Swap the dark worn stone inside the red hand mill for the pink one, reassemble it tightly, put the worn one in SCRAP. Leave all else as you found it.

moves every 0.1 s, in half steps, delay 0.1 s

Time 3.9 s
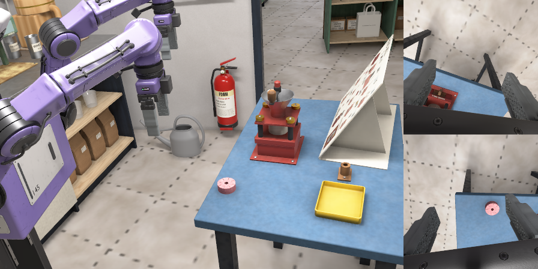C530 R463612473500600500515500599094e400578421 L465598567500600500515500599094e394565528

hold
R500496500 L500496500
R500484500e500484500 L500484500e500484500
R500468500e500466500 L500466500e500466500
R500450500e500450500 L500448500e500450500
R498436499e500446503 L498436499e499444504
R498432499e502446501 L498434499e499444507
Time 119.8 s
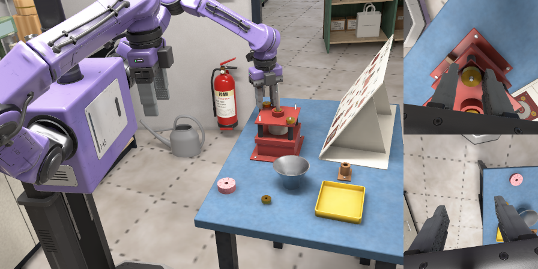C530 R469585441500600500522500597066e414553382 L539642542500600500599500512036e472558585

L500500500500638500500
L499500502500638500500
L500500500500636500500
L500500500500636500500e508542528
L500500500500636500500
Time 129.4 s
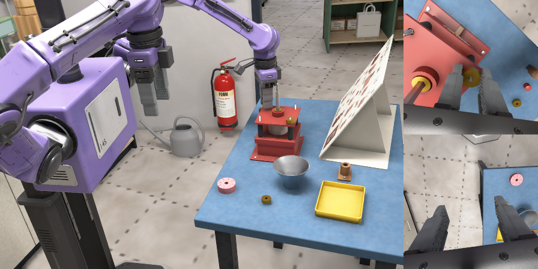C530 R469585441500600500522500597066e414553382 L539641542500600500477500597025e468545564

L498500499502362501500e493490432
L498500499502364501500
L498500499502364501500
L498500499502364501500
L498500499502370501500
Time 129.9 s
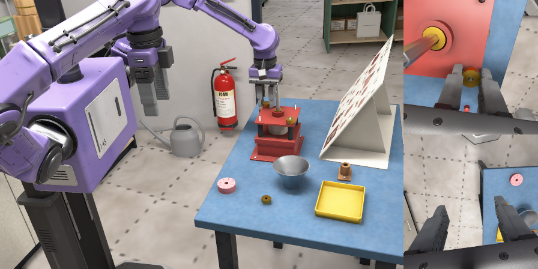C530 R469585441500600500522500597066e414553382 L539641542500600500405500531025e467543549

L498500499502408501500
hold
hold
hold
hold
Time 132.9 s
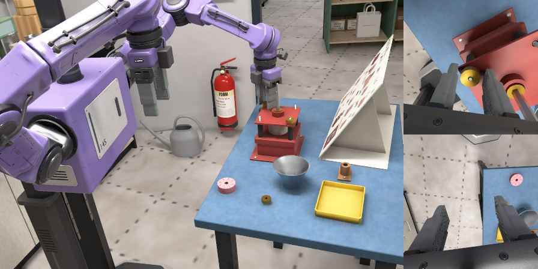C530 R469585441500600500522500597066e414553382 L539641542500600500544500410036e475569594

L500500500500630500500e505536518
L500500500500592500500
hold
hold
hold
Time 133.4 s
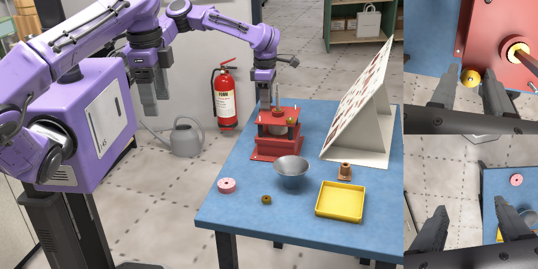C530 R469585441500600500522500597066e414553382 L539641542500600500467500406036e476576597

hold
L500500500500454500464
L500500500500408500500
L500498500500374500500e492470488
L498498499500364500500
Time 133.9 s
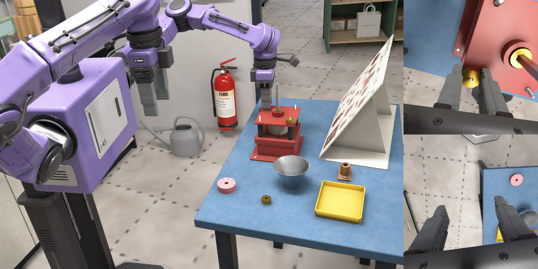C530 R469585441500600500522500597066e414553382 L539641542500600500486500401026e476574596

L498498499500362500500
L498498499500362500500
L498498499500364500500e491460476
L498498499500364500500
L498498499500362500500
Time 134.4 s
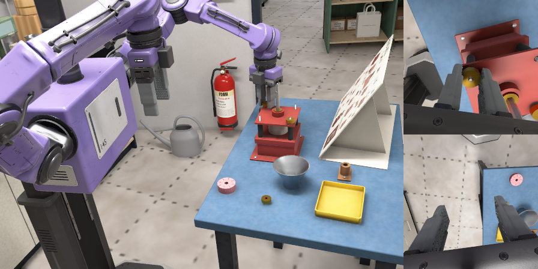C530 R469585441500600500522500597066e414553382 L539641542500600500577500437026e474566592

L498498499500362500500
L498498499500362500500e489458458
L498498499500364500500
L498498499500364500500
L498498499500364500500e489458445
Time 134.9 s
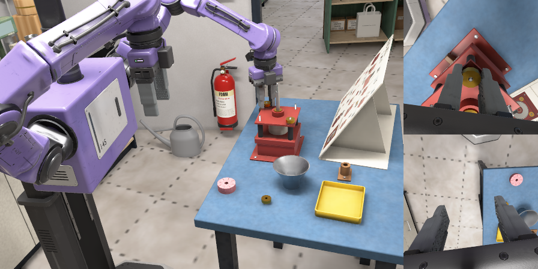C530 R469585441500600500522500597066e414553382 L539641542500600500594500534026e472556584

L498498499500362500500
L498498499500362500500
L498498499502362501500e491468434
L498498499502364501500
L498498499500364500500
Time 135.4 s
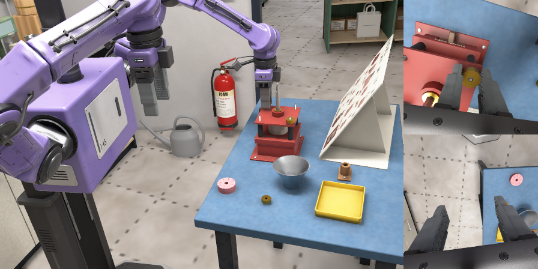C530 R469585441500600500522500597066e414553382 L539641542500600500518500598026e469548570

L498498499500364500500
L498498499500362500500
L498500499500362500500e493490432
L498500499502364501500
L498500499502364501500
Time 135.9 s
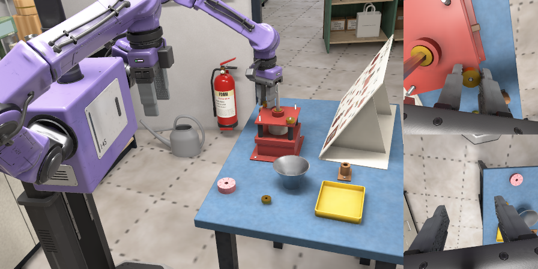C530 R469585441500600500522500597066e414553382 L539641542500600500425500566026e467544555

L498500499500364500500
L498500499500370500500
L498500499502410501500
L498500499502454501500
hold
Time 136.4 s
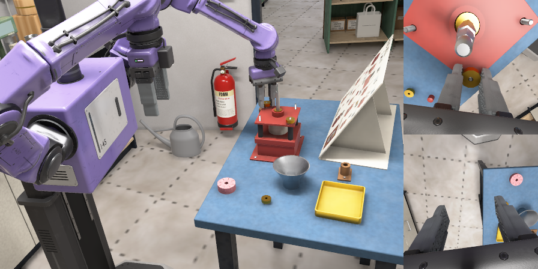C530 R469585441500600500522500597066e414553382 L539641542500600500403500476026e466544542

hold
hold
L498500499500548500510
L498500499500594500500
L498500499500628500500e505496568
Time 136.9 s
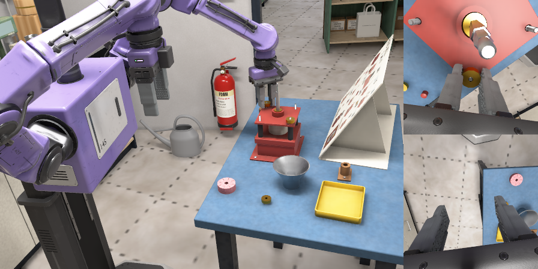C530 R469585441500600500522500597066e414553382 L539641542500600500403500475028e466544541

L499498502500636500500
L500498503500636500500
L502498501500638500500
L500500500500638500500
L501500498500638500500
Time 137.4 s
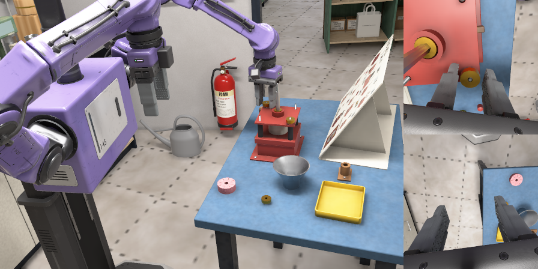C530 R469585441500600500522500597066e414553382 L538641542500600500426500568036e467544556

L500500500500636500500e511520573
L500500500500636500500
L500500500500636500500
L500500500500636500500
L500500500500636500500e513538564
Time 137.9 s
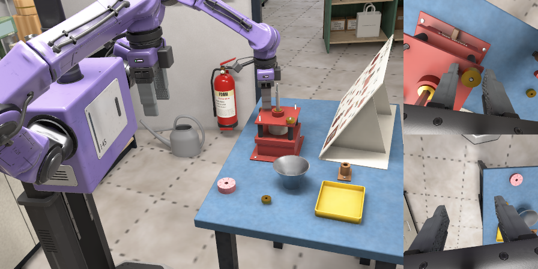C530 R469585441500600500522500597066e414553382 L538641542500600500521500598036e469548571

L500498500500636500500
L500500500500636500500
L502500501500636500500
L500500500500636500500e512546550
L500500500500636500500
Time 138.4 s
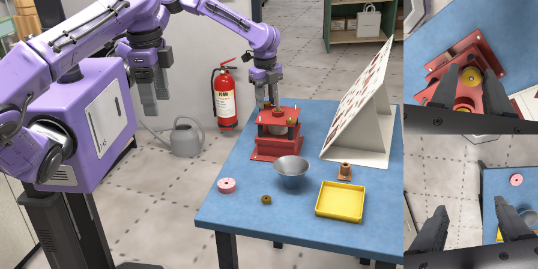C530 R469585441500600500522500597066e414553382 L539641542500600500595500532036e472556583

L500500500500636500500
L500500500500638500500
L500500500498638499500e508546533
L500500500498638499500
L499500502500636500500
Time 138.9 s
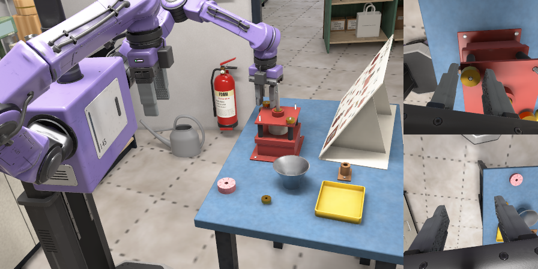C530 R469585441500600500522500597066e414553382 L539641542500600500576500435036e474566592

L500500500501636498500
L500500500501636498500e507538519
L500500500500630500500
L500500500500590500500
L500500500500546500500
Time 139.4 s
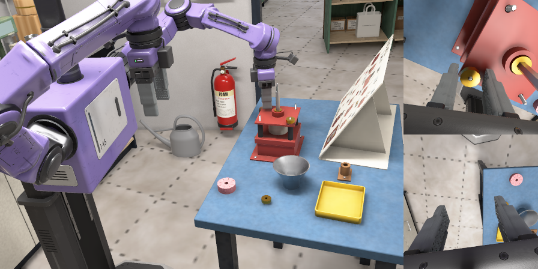C530 R469585441500600500522500597066e414553382 L539641542500600500484500401036e476574597

hold
hold
hold
L500500500500454500464
L500498500499408502500
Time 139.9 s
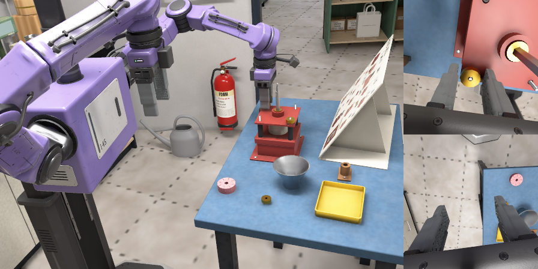C530 R469585441500600500522500597066e414553382 L539641542500600500465500407036e476576597

L500498500500374500500e493470486
L500498500500364500500
L500496500500364500500
L498496499500362500500
L498496499500362500500e491460476
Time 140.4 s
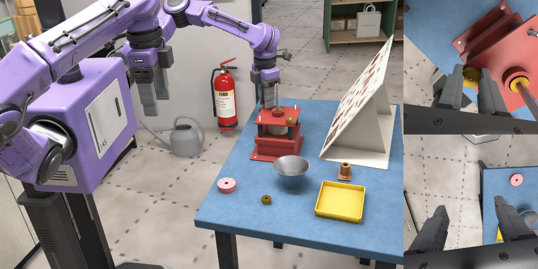C530 R469585441500600500522500597066e414553382 L539641542500600500545500411024e475570594

L498496499500362500500
L498496499500364500500
L498496499500364500500
L498496499500362500500e489456458
L498496499500362500500
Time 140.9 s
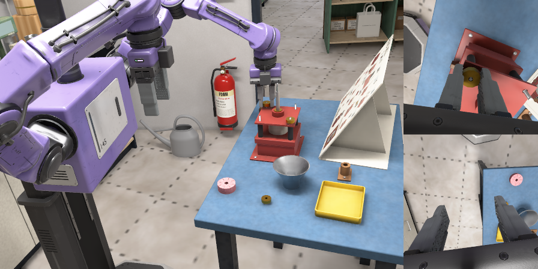C530 R469585441500600500522500597066e414553382 L539641542500600500599500483024e473560588

L498496499500362500500
L498496499500364500500e488458447
L498494499500364500500
L498494499500364500500
L498494499500362500500e488468434
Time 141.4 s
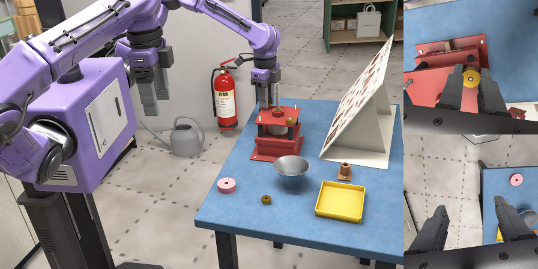C530 R469585441500600500522500597066e414553382 L539641542500600500557500582024e470551577

L498494499502362501500
L498494499502364501500
L498494499500364500500
L498494499500364500500e491482434
L498494499500362500500
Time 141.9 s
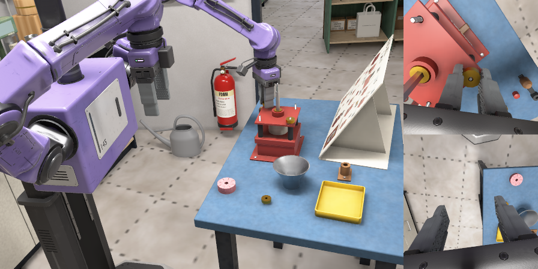C530 R469585441500600500522500597066e414553382 L539641542500600500458500591024e468545562

L498494499502364501500
L498494499502364501500
L498496499502364501500
L500500500500370500500
L500500500501408498500e495502464
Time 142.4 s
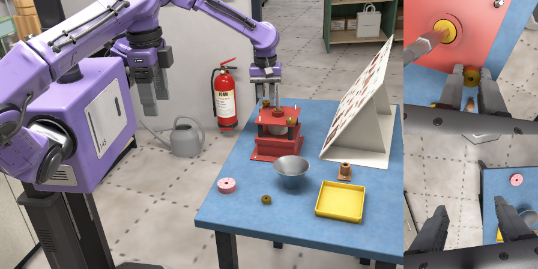C530 R469585441500600500522500597066e414553382 L539640542499600500401499511024e466543547

hold
hold
hold
hold
L498478499
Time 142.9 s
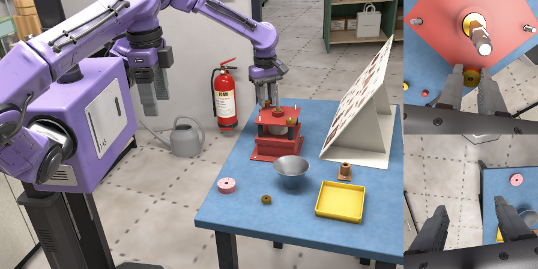C530 R469585441500600500522500597066e414553382 L539640542500600500404500471024e466543542

L499458502
L504446511500508500500
L510452528500516500500
L521472558500528500500
L531496586500536500500
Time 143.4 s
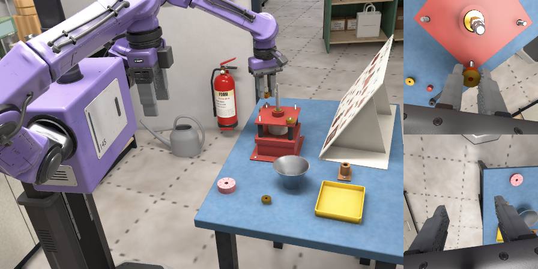C530 R469585440500600500522500597066e414553382 L539632544500600500403500474024e463542544

L537518604500542500500
L539530611500544500500
L539540608500546500500
L537546607501546498500
L537552604501546498500
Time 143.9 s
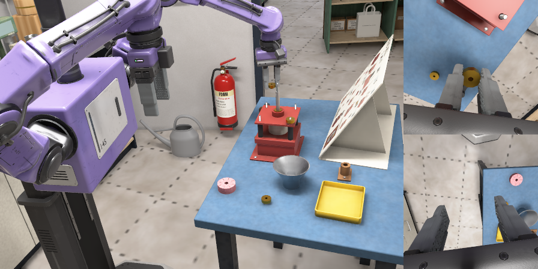C530 R469585441500600500522500597066e414553382 L547635565500600500400500504024e470546558

L535556602501546498500
L535562600501546498500
L535566597501546498500
L532572591501546498500
L530580584501546498500
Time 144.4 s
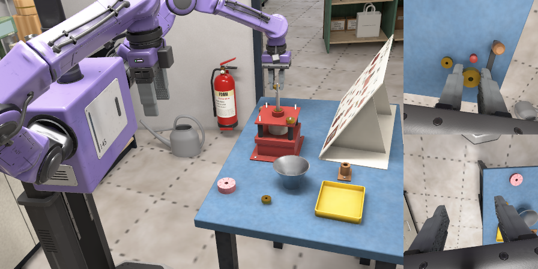C530 R469585441500600500522500597066e414553382 L555648587500600500408500538024e479558572

L525588572500546500500
L521592558500542500500
L512582535500532497500
L507568514500518497500
L503546500
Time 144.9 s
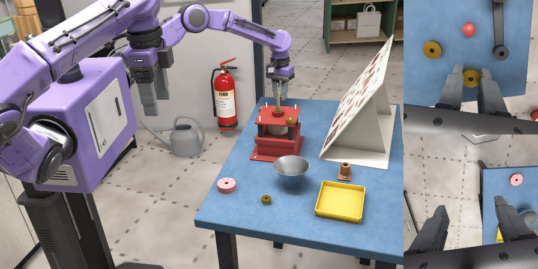C530 R469585441500600500522500597066e414553382 L560666602499600500425499566024e486576581

L500530497
L501516498
hold
hold
hold
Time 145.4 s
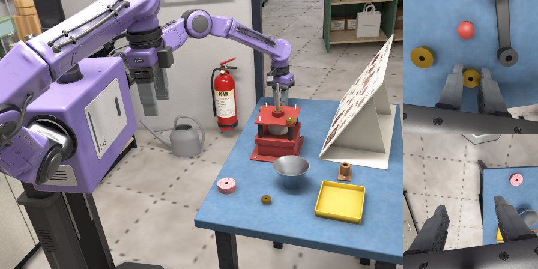C530 R469585441500600500522500597066e414553382 L560673602500600500427500568024e488580582

hold
L500502500500500500512
hold
hold
hold
hold
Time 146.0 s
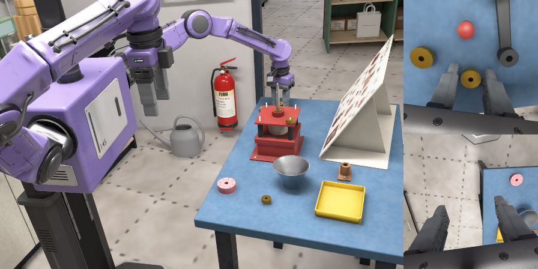C530 R469585441500600500522500597066e414553382 L560673602500600500427500568036e488580582

hold
L501476498
L501452498500502500500
L501422490500510500500
L497408479500522500500e473448503
L494398458500534500500
L494396439500542500500
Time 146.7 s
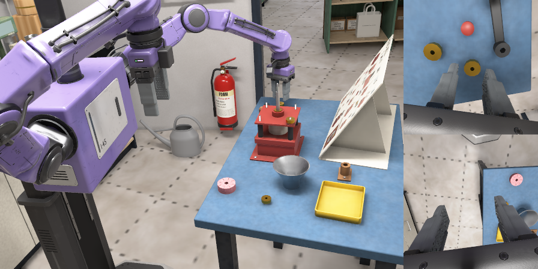C530 R469585441500600500522500597066e414553382 L560662601500600500430500572036e485573582

L493398425502546501500
L491402416502546501500
L492406408500546500500
L491410404499546502500
L490416401499548502500
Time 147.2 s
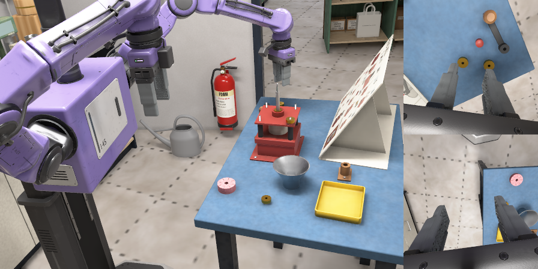C530 R469585441500600500522500597066e414553382 L558640585501600500457500591036e478560578

L490420399499548502500
L491424394500548500500
L490426393500546500500
L488432389500546500500e492480467
L489438387499546502500e498488466
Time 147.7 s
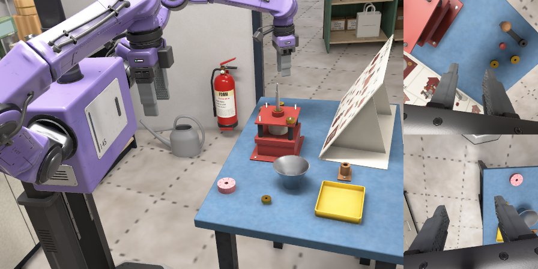C530 R469585441500600500522500597066e414553382 L556623563501600500492500600036e474552571

L491446383499548502500e502492462
L490456380499548502500e505494454
L489470376500546500500e509498450
L487486375500546500500
L489514379500546500500
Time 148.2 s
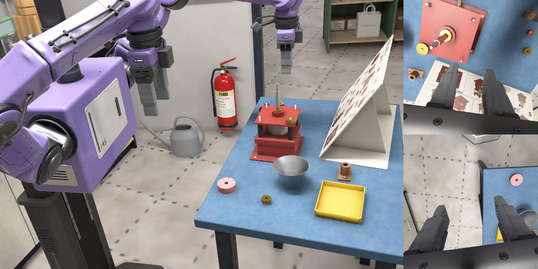C530 R469585441500600500522500597066e414553382 L554612540500600500524500597036e474550562

L491544389500546500500
L492578411500546500500
L494600437500546500500
L496612462499542502500
L497612482497534500500
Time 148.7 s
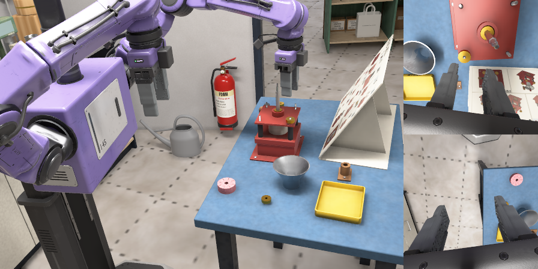C530 R469585441500600500522500597066e414553382 L552622515500600501559499581036e478553552

L500596494498522499500
L500574500498518499500
L500544500500548500500e518524519
L500520500500588500500
L500504500500618500500
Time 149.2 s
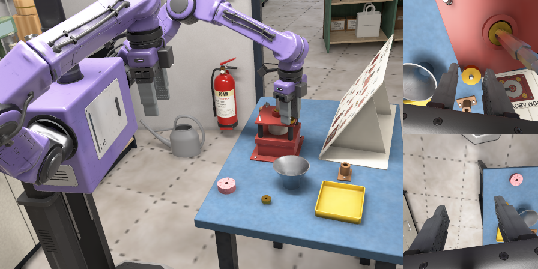C530 R469585441500600500522500597066e414553382 L552641513500600500576500565036e483559553

L500498503498630499500
L500498500500634500500
L500500500500634500500
L500500500500634500500e515534534
L500500500500634500500
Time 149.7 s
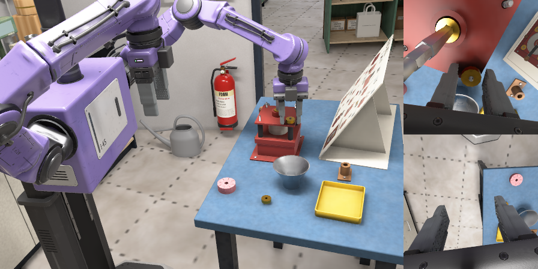C530 R469585441500600500522500597066e414553382 L552642513500600500597500476036e487565560

L502500501500634500500
L500500500500634500500
L500500500500634500500
L500498500498634499500e512534526
L499500502500634500500
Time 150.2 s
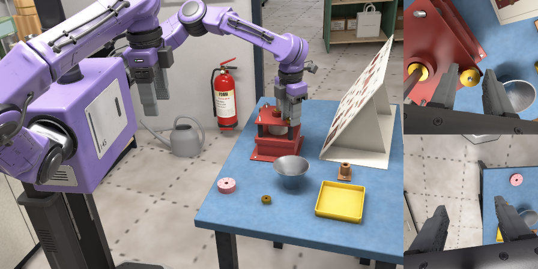C530 R469585441500600500522500597066e414553382 L552642512500600500531500405036e489572566

L499500502500634500500
L500500500500634500500
L500500500500628500500e508534515
L500500500500590500500
L500500500500546500500
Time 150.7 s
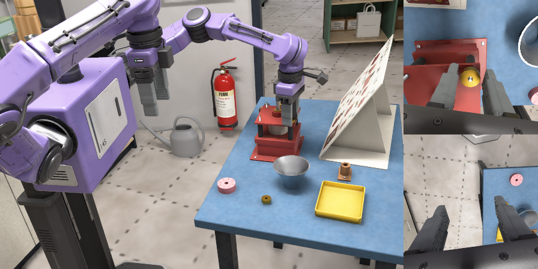C530 R469585441500600500522500597066e414553382 L552642513500600500437500423036e492579570

L500500500
hold
hold
L500500500500454500464
L500500500500408500500
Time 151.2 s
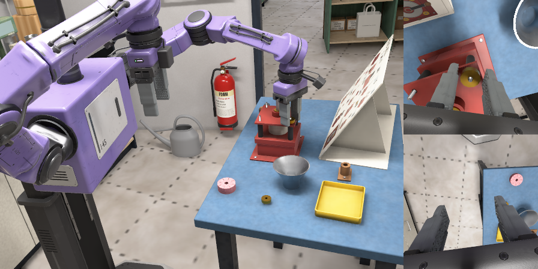C530 R469585441500600500522500597066e414553382 L552642513500600500422500437036e492580571

L500498500500372500500
L498498499500364500500e491468486
L498498499500362500500
L498498499500362500500
L498498499500362500500
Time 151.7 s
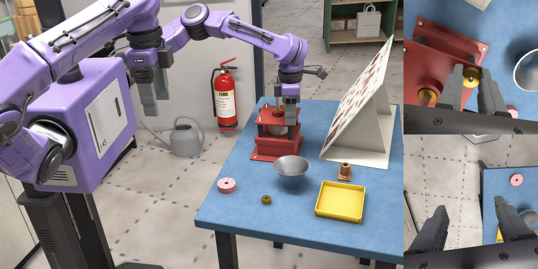C530 R469585441500600500522500597066e414553382 L552642513500600500495500400024e490574568

L498498499500364500500e490468478
L498498499500364500500
L498498499500364500500
L498498499500362500500
L498500499500362500500
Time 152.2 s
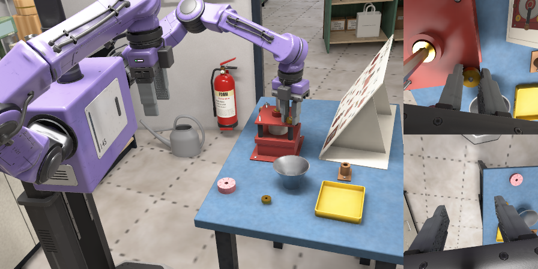C530 R469585441500600500522500598066e414553382 L552642513500600500583500444024e488567563

L498500499500362500500e486474467
L498500499500364500500
L498500499500364500500
L498500499500364500500
L498500499500362500500
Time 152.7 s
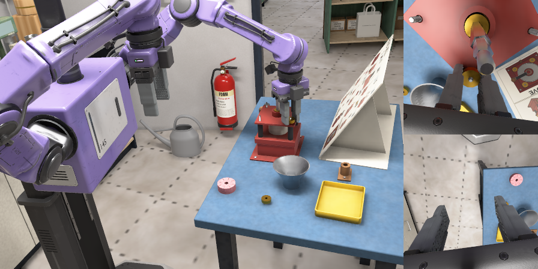C530 R469585441500600500522500597066e414553382 L552642513500600500590500543024e484561556

L498500499502362501500
L498500499502362501500e487486457
L498500499500364500500
L498500499500364500500
L498500499500364500500
